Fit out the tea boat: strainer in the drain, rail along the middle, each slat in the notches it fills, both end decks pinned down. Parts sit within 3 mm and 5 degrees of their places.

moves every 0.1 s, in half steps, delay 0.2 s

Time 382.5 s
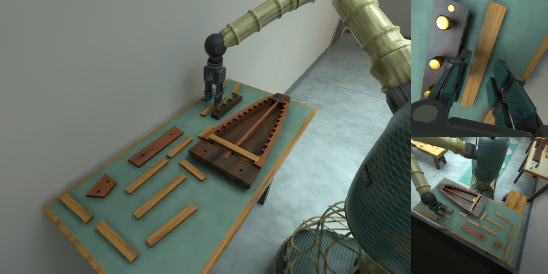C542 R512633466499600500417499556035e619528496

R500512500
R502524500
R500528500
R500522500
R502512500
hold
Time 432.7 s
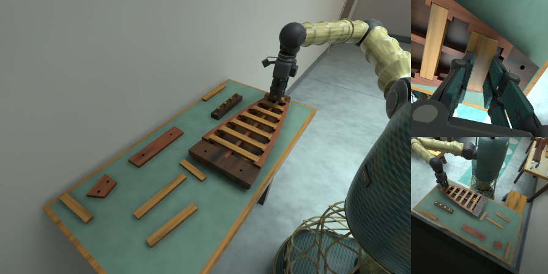C542 R580622454499600500558500582023e683588511

R504506501
hold
hold
hold
hold
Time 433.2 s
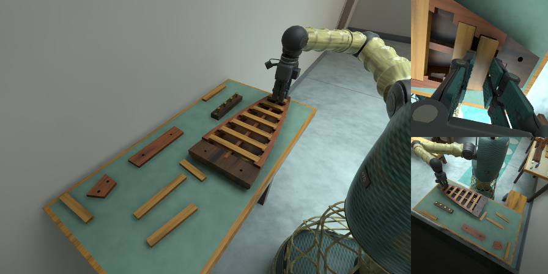C542 R581623455500600500561500580023e685591510

R500502498
R500506498
R500508498
R500508498e502494500
R500506498e504492499
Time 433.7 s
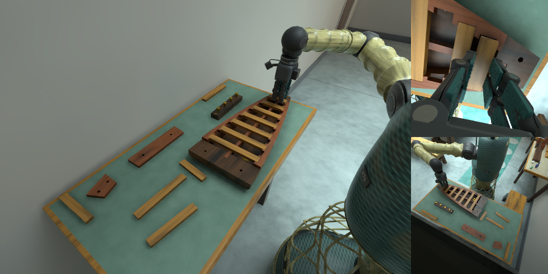C542 R581625455500600500561500580023e685591510

R500506498
R500508500
R500508500
hold
hold
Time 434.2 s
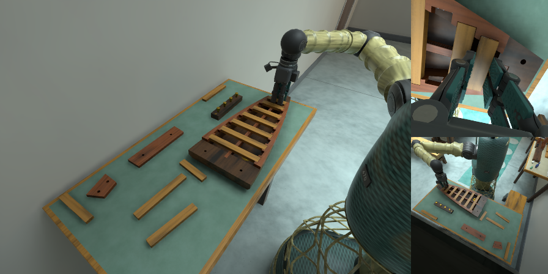C542 R581627455499600500560500580023e686591510

hold
R500500498500500500510
R500500498500500500507
hold
hold
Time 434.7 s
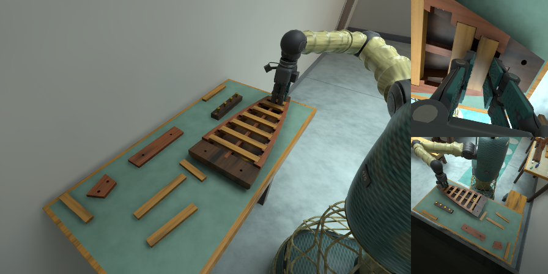C542 R581627455500600500561500580031e685590510

hold
R500492498
R497480497
R480472482
R458472458e445386510
R442478443502502500500e419366506
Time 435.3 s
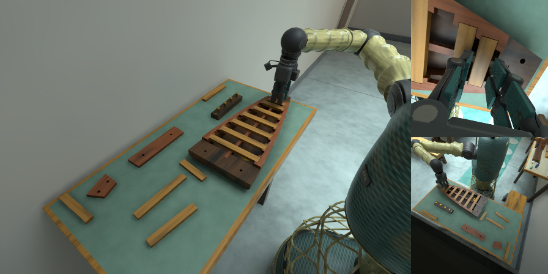C542 R578623452500600500561500580031e683584511

R431488431
R429494432500502500500
R432500433498504502500
R427500430e385404472
R422500427498502502500e380416466
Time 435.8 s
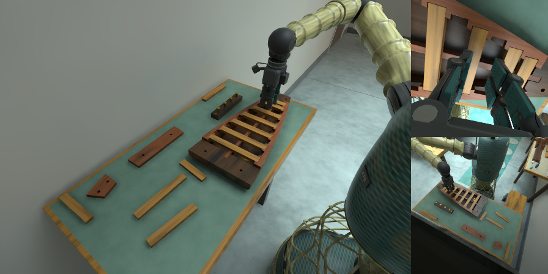C542 R560621435500600502563499578031e656547508

R421502423498502500500e378424460
R421502423496504501500e381436453
R422502425498504502500e384448448
R422502425e387458445
R419502424498502502500e393466442
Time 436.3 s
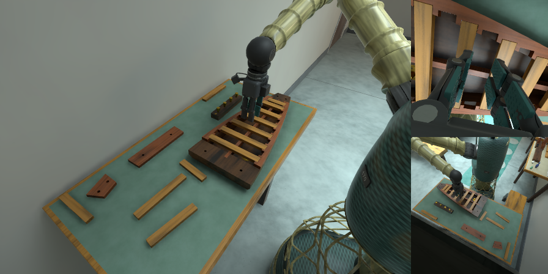C542 R539621414500600502565498576031e622526496

R419502424498504502500e396472439
R419502424498504502500e400478438
R422502425e406484437
R422502425498502502500
R420502426498504502500e417480422
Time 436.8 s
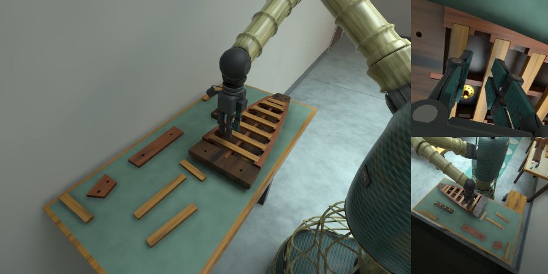C542 R517622394500600502566499575031e593519478

R422504427e421486423
R427508430498502502500e427500430
R435514439e434510441
R446524451500502502500e442516452
R459530462
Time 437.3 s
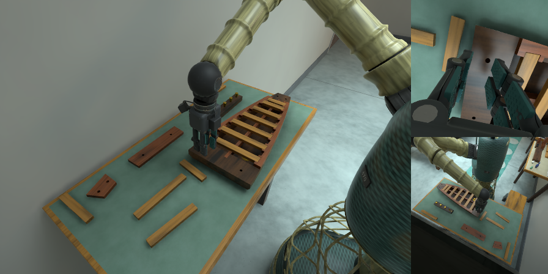C542 R497625375500600501568499573031e571517458

R474536475498502500500
R485534487
R492526494
R497516497500500502500
hold
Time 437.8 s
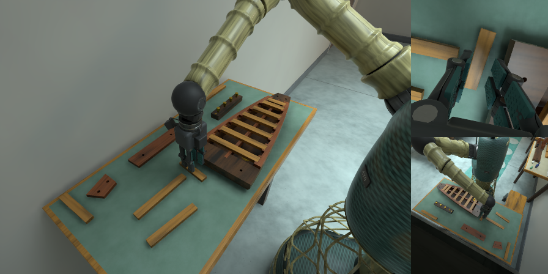C542 R492633370500600501569500572031e562521451

R500502500
hold
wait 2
R500504500
R500508500
R500510500e497510503
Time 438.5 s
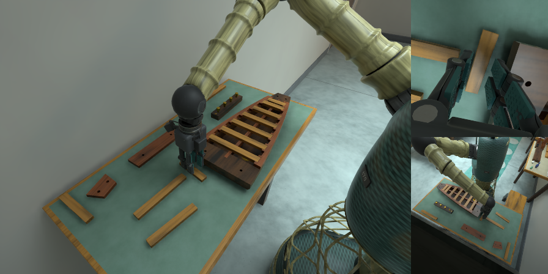C542 R492634370499600501569500572031e562521451

R500510500
R500512500
R500512500
R502510500
R500508500
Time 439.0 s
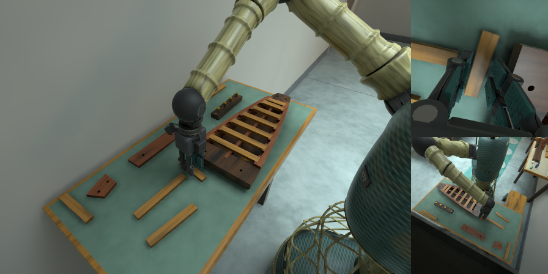C542 R492637370499600501569500572031e561523451

R500506500
hold
hold
R500498498500500500469
hold
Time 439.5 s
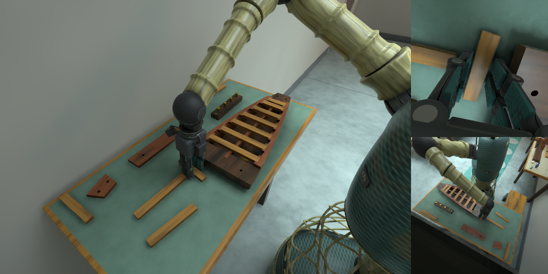C542 R492638370499600501569500572031e560524451

hold
hold
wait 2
R500486500
R502466502e512488508
R508438506e529476518
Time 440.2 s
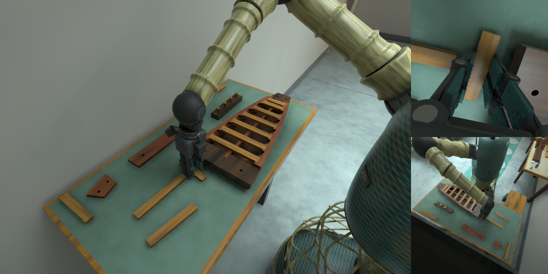C542 R492638370499600501569500572023e561523450

R518422516e542466523
R541426536500498500500e560466540
R562446556e574472557
R573470570500498498500e579486568
R578490573500496498500e581496570
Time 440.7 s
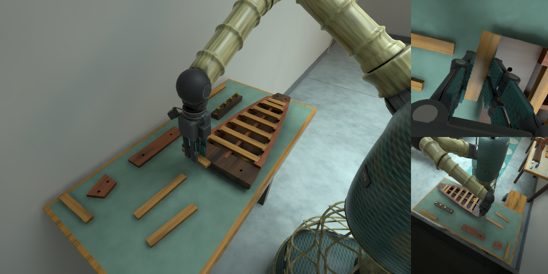C542 R498621376498600501568501573023e575515460

R580498574502496498500e583504569
R580500574502496498500e585508567
R580500574e589512566
R581502576502498498500e595518567
R580500574502496498500e598524564
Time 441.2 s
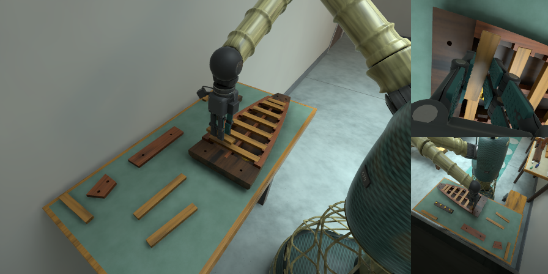C542 R520618396498600500566501575023e599516480

R580500574e604530563
R580500574502496498500e608538560
R580502574e611546557
R576502573502498498500e610554551
R573502568502496500500e611560545
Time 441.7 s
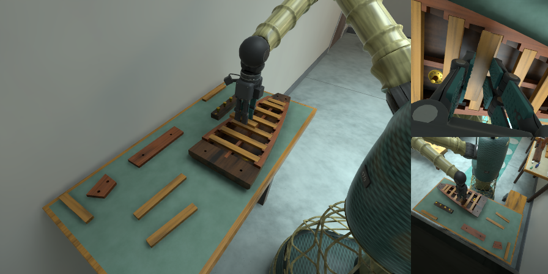C542 R542618417499600500563501577023e629526497

R570502564e607568539
R567504561502498498500e600576533
R559508554502498498500e590578527
R552512548502498498500e576578520
R539514538
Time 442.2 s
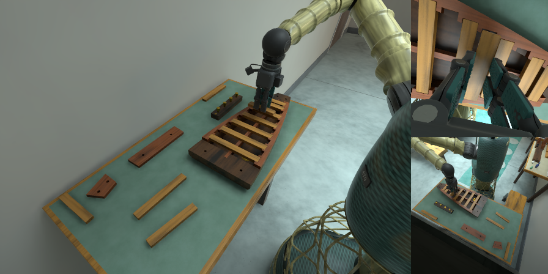C542 R563620436498600500561501579023e658547508

R528516526502498498500
R518516516
R510512508
R502506502
hold
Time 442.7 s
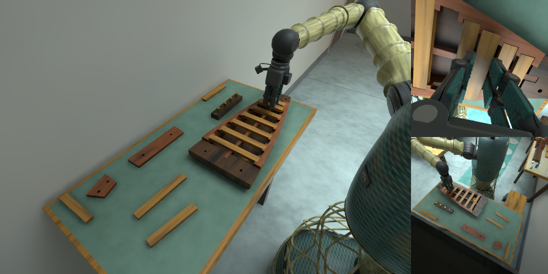C542 R570623443499600500560500580023e669560511

hold
hold
hold
R500502500
R500504500
R500506500
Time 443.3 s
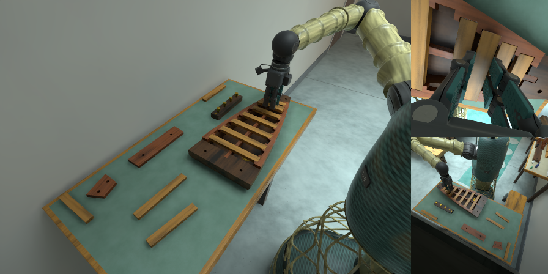C542 R570624443499600501560500580023e669560511

R500506498
R502506498
R502508498
R500508500
R500506500
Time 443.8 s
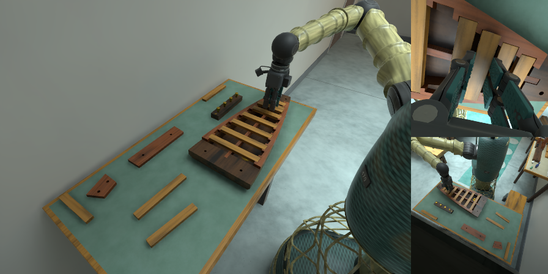C542 R570626443499600501560500580023e669561511

R500504500
hold
hold
R500500498500500500510
R500500498500500500507
hold
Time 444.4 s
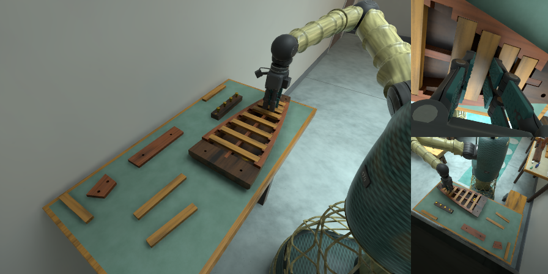C542 R570627443500600501560500580024e668561511

hold
R498494498
R495480497
R480470484
R451472464
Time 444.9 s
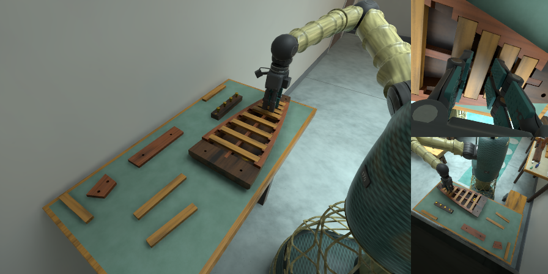C542 R569625443499600500560500580031e668560511

R427480449500500500511e398394476
R417490441e384404469
R417498439e378416460
R412502438e377430456
R408502437500498502500e379444453
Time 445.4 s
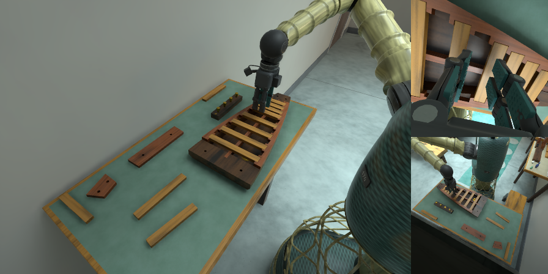C542 R553621432500600501560499580042e641534503

R410502436e384456450
R409504434e388464447
R410504436e394474446
R408502437e397480443
R408502437e403488442
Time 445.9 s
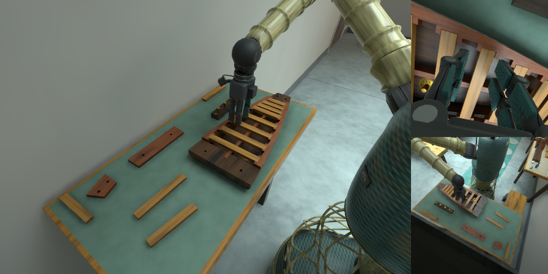C542 R528621414500600502560498580042e608521488

R410504436498498502500e407494441
R410504436e411498440
R408502437e412502438
R408502437e416508435
R410504436e420512434
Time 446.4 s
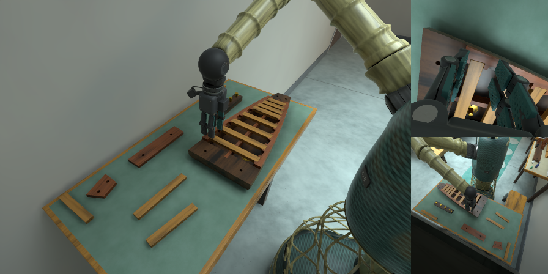C542 R503622397500600502559499581042e582519470

R410504436e424514433
R408504437498498502500e427518432
R408504437e429522430
R408502439e432524427
R410502438e434528427
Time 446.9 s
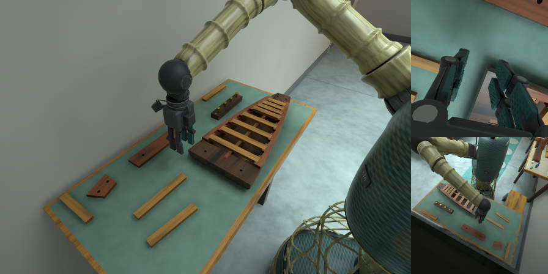C542 R476623377500600501558499581042e561524451

R410504436e436532424
R408504439e439534419
R408504437500498502500e442538415
R408502437e445542412
R408502439e449546409
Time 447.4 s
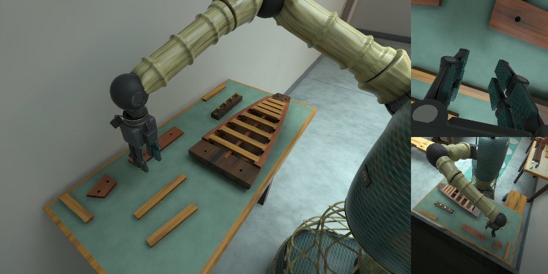C542 R453624362500600501558499581042e543533429

R410504438e452550404
R410506438e454558397
R413508440
R420512446
R430518454
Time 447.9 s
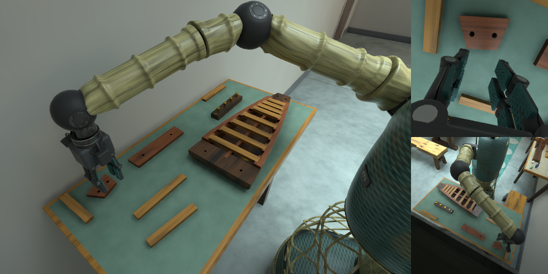C542 R429625344500600501557499582042e530549400

R443524464
R460528476
R477528487
R489522496500498502500
R496514499
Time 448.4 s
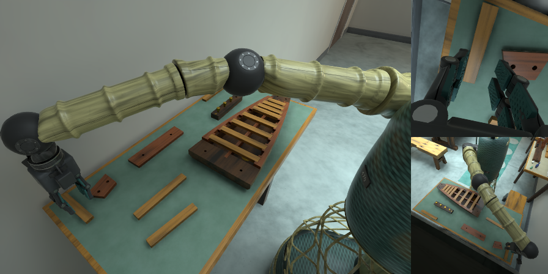C542 R414630334500600501557499582042e525565377

R498506500500500502500
hold
hold
hold
R500510500
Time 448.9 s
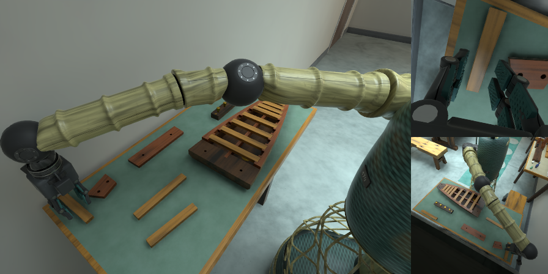C542 R413633333499600501557500582042e525567376

R500520502
R500524502
R500518500
R502510498
hold
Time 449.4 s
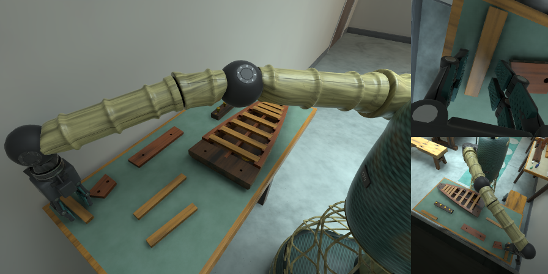C542 R413638334499600501557500582042e525569376

hold
R500498500500500500460
hold
hold
hold
hold
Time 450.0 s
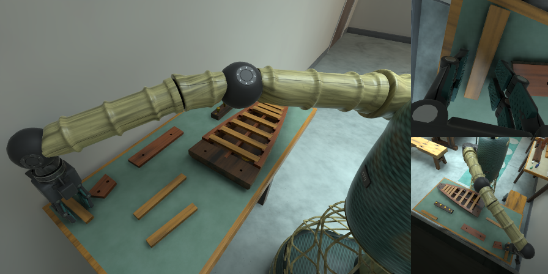C542 R413638333499600501557500582041e525569376

hold
hold
hold
R502486502
R507468505
R526452517e507448560
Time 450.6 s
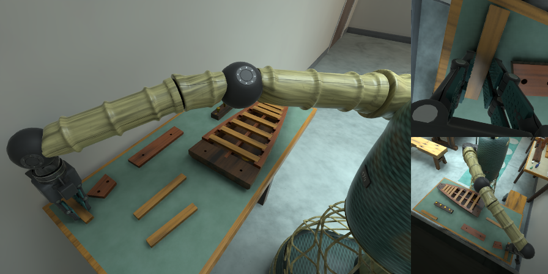C542 R413636334499600501557500582023e525568377

R550448532
R573456549
R588472556
R595484559e541428620
R596490561499502496500e545442611
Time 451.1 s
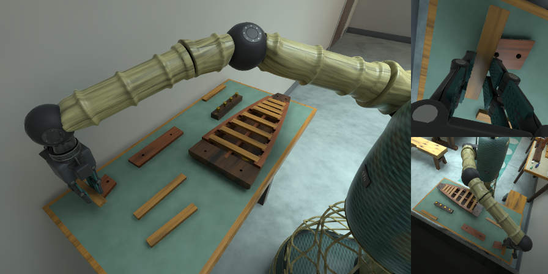C542 R430626344497600501557500582023e531547402

R596492561e547448602
R595490559e550452593
R595490559e555454588
R596492561e558458583
R594494561500502498500e559464581
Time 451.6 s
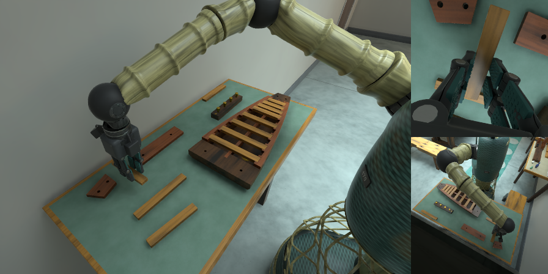C542 R456624361498600501557500582023e545531430

R593492559e561468579
R596492561e564470574
R596492561e567472571
R596494561e569476569
R596492561501502496500e573480568
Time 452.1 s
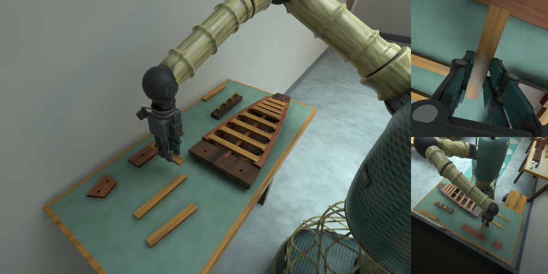C542 R479622375498600501558501581023e562522452

R596492561e575484567
R593492559e578488566
R593492559e582490564
R593494559e586494563
R593492559500502498500e590498562
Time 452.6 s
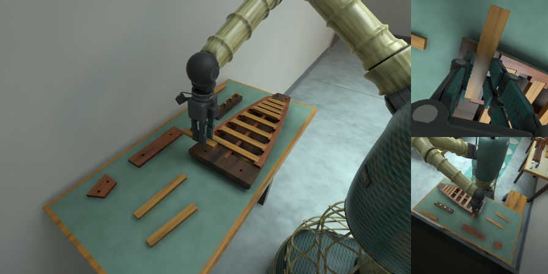C542 R508620393498600501559500581023e584517471

R593492559e594504561
R596492561e598510560
R596494561502502498500e601516559
R593494559e605524556
R593494559e610532553
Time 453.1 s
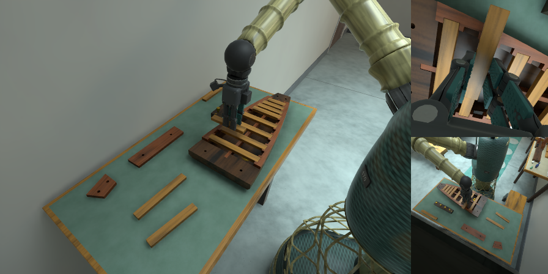C542 R534618409498600500560501580023e611519488

R591494558e612540551
R588496554e609548547
R578506548e595554540
R567516542e581556533
R548522530502502498500e557546524
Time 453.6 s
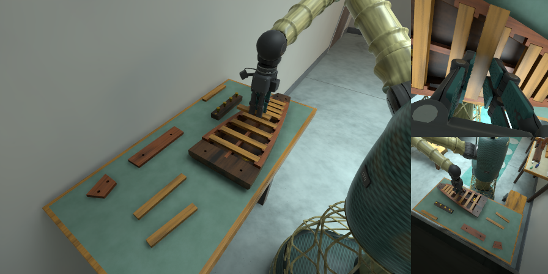C542 R557618424498600500560501580023e642532502

R531524520e532536515
R515522511
R507518505
hold
hold
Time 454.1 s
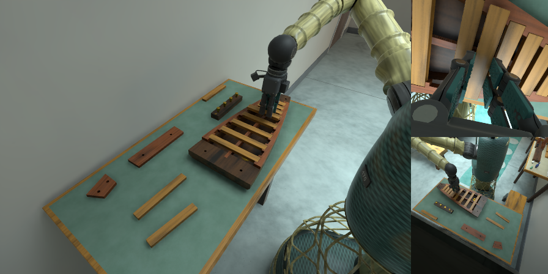C542 R563623428499600501561500580023e651541506

R500500498
hold
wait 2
R500500500
R500502500
R500504498
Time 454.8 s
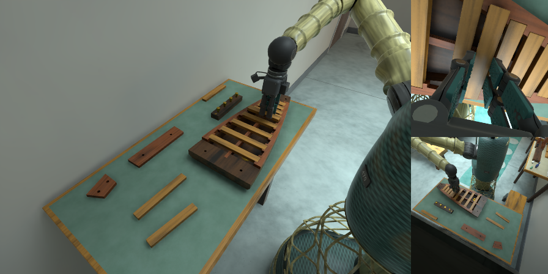C542 R563624428499600501561500580023e651541506

R500506498
R500508498
R500508500
R500506500
R500506500
